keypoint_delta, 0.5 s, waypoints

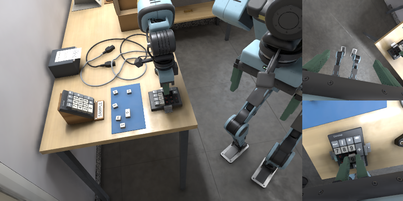R -7 606 553, 0 100 0, -13 0 99, 16. L 198 392 309, 0 100 0, -68 0 73, 110. Base. Camera 663, -8 77 64, 99 10 0

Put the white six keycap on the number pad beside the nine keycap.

R496514502499500516503500484 L500500500 B500500500
